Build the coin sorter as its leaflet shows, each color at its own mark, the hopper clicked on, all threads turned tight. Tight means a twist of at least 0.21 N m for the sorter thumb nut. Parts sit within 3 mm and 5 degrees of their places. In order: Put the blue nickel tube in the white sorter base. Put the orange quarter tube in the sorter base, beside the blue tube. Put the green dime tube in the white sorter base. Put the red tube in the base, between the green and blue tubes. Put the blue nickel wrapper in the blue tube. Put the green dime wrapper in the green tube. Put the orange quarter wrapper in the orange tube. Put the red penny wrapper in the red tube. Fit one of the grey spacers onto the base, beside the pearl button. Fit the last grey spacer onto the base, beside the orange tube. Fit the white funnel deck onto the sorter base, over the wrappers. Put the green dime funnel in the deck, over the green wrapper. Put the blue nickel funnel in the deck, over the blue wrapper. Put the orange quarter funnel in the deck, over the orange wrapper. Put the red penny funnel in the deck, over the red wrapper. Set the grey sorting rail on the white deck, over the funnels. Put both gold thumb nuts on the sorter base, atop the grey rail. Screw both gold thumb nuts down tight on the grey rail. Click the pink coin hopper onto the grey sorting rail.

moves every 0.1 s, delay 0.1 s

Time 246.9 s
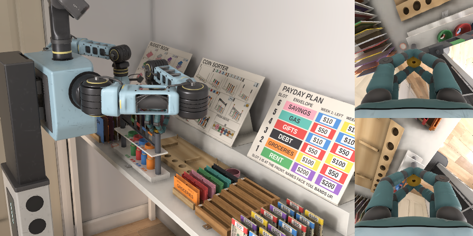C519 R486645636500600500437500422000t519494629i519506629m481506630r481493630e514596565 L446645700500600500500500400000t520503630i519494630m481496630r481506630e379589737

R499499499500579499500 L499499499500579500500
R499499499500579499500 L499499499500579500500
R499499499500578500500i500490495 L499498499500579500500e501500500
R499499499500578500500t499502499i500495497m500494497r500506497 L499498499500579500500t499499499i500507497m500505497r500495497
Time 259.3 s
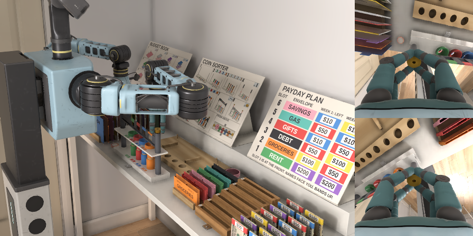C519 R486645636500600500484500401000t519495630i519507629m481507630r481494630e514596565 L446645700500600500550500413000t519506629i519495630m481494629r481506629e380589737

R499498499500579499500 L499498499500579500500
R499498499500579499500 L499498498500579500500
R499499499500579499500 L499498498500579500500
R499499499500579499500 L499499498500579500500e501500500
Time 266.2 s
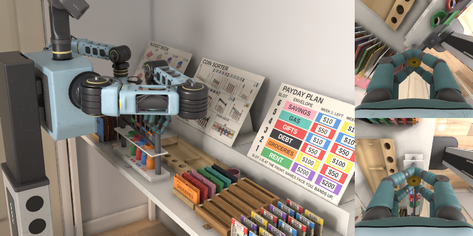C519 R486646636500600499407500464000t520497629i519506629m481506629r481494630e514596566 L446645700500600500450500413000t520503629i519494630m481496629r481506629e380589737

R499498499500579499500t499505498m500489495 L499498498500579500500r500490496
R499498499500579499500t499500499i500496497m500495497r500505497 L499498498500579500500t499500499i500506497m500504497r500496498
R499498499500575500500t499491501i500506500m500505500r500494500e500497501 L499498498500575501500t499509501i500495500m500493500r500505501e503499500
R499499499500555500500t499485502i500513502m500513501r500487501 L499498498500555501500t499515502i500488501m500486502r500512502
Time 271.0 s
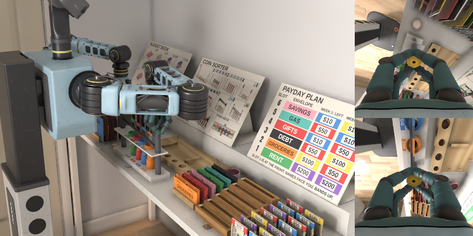C519 R486646636500600499594501535000t519495629i519505629m481507630r481493629e514597566 L446645700499600500574500567000t519503630i519494631m481495631r481507631e380588737

R499498499500578499500e501497498 L500499499500552500500i500514493
R499498499500574499500 Le502499500
R499498499500555499500
hold
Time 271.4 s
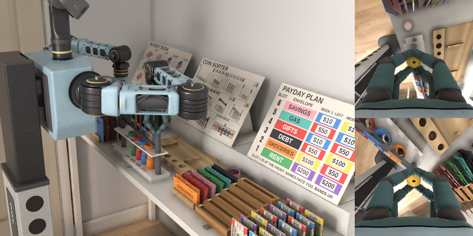C519 R486646636500600499592500460000t519495629i519505629m481507630r481493629e514596566 L446645700499600500596501529000t519502630i519494631m481495631r481507631e380588737

R499498499500515500500
hold
hold
hold
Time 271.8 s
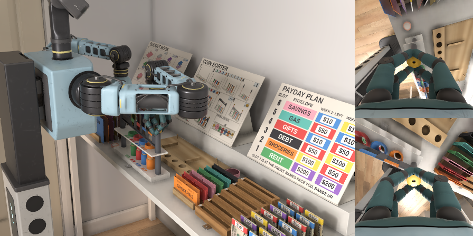C519 R486646636500600499586500449000t519495629i519505629m481507630r481493629e514596566 L446645700499600500596501528000t519502630i519494631m481495631r481507631e380588737

hold
R499499499501519500500 L499499499500519499500
R499499499501538499500 L499499499500539499500
R499498499500555499500 L499499499500555500500
R499498499500559499500 L500499499500559500500
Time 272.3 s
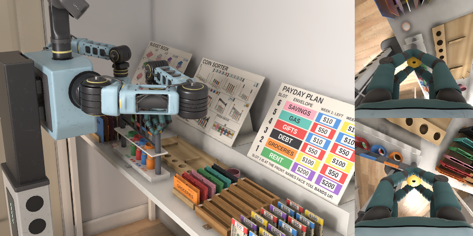C519 R486646636500600500573500432000t519495629i519504629m481507630r481493629e514596565 L446645700500600500600500507000t519502630i519494631m481495631r481507631e379589737

R499498499500546499500 L500499499500545500500e502499500
L500499499500528499500
hold
R499498499500504500500
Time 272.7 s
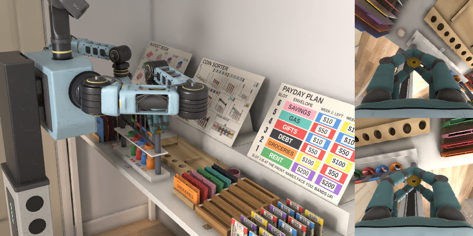C519 R486646636500600499535499406000t519495629i519504629m481507630r481494629e514596566 L446645700500600500592500462000t519502630i519494631m481495631r481507631e379588737

hold
hold
R499499499500520500500 L500499499501519500500
R499499499500539500500 L499499499501538500500
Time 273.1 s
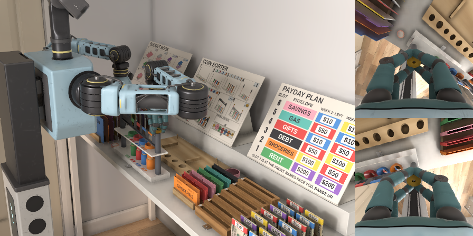C519 R486646636500600499533499406000t519495629i519504629m481507630r481494629e514596566 L446645700500600500591500459000t519502630i519494631m481495631r481507631e379588737

R499499499500556499500 L500499499500555500500
R499498499500559499500 L500499499500559500500
R499498499500546499500 L500499499500546500500t499496499i500510496m500512495r500488495
Lt499496498i500512495m500513494r500487494e501497500
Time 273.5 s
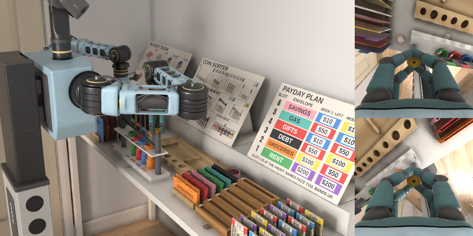C519 R486646636500600499481499402000t519494629i519504629m481507630r481494629e514596566 L446645700500600500559500419000t519502629i519493631m481496631r481508632e380589737

Lt499495498i500514494m500514493r500485493
Lt499494497i500515493m500515492r500483492
Li500515492
hold
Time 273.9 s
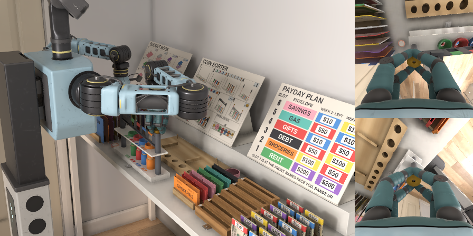C519 R486646636500600499465499406000t519494630i519503629m481507630r481494629e514596566 L446645700500600500545500410000t520500629i519493631m481496631r481508632e380588737

R499498499500504500500 L499499499500504500500
R499498499500520500500 L499499498500520500500
R499498499500539499500e501496499 L499499498500538500500
R499498499500554499500 L499499498500554500500
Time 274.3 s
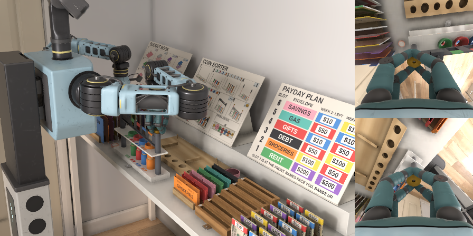C519 R486646636500600499457499410000t519494630i519503629m481507630r481494629e514596566 L446645700500600500536500407000t520500629i519493631m481496631r481508632e380589737

R499498499500559499500 L499499499500559500500
R499498499500546499500 L499499499500546500500
L500499499500528500500
hold
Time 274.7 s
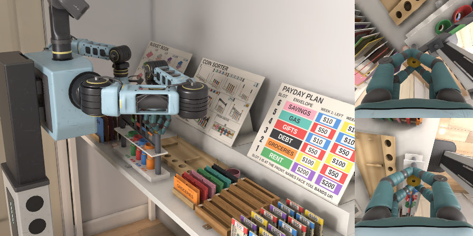C519 R486646636500600499416500445000t519493630i519503629m481508630r481495629e514596566 L446645700500600500483500401000t521498628i519491632m481498631r481509632e380589737

Li500518491m500514492r500482491
hold
Li500519491
R499499499500503500500 L500499498500504500500
